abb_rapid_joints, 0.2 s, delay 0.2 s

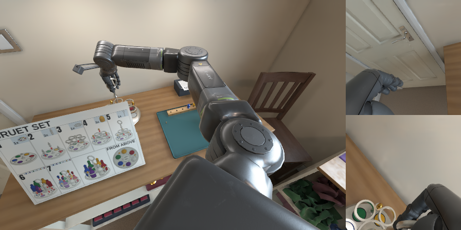R joints 92 49 -89 81 62 -71 53, 610 -332 202, -6 -3 -100, 96 -28 -5, 0, tips 16 37 124, 21 48 125, 4 55 126, -13 47 122, -27 50 110. L joints 97 29 -45 78 56 -108 33, 566 210 459, 0 0 -100, -100 0 0, 96, tips 15 12 123, 21 -106 124, 4 -106 125, -13 -107 122, -28 -104 102. Torso joints 313. Base. Head -54 46. Camera 53 -66 604, 39 -56 -73, -81 -59 2
T_ROB_R: MoveAbsJ [91.8,48.7,-88.7,81.3,61.6,-71.2,52.7], vmax, fine, tool0;
T_ROB_R: g_MoveTo 0.0;
T_ROB_R: Set_thumb [15.7,37.2,124.1];
T_ROB_R: Set_index [21.1,48.2,124.9];
T_ROB_R: Set_middle [4.3,55.1,125.5];
T_ROB_R: Set_ring [-13.0,47.2,121.6];
T_ROB_R: Set_little [-27.2,49.6,109.6];
T_ROB_L: MoveAbsJ [96.9,29.0,-45.5,78.5,56.0,-108.4,32.8], vmax, fine, tool0;
T_ROB_L: g_MoveTo 96.0;
T_ROB_L: Set_thumb [15.1,12.0,123.1];
T_ROB_L: Set_index [21.1,-105.6,124.2];
T_ROB_L: Set_middle [4.0,-106.2,125.3];
T_ROB_L: Set_ring [-12.5,-106.9,121.5];
T_ROB_L: Set_little [-28.1,-104.4,102.2];
Set_torso [313.5];
Set_base [0.0,0.0,0.0];
Set_head [-54.1,46.2];

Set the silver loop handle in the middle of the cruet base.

T_ROB_R: MoveAbsJ [91.4,47.0,-89.3,79.4,61.6,-72.5,51.8], vmax, fine, tool0;
T_ROB_R: Set_thumb [14.8,47.3,121.0];
T_ROB_R: Set_index [21.2,49.1,124.8];
T_ROB_R: Set_middle [4.6,50.9,123.5];
T_ROB_R: Set_ring [-12.7,46.1,121.1];
T_ROB_R: Set_little [-27.1,49.5,109.6];
Set_base [0.0,0.1,0.0];
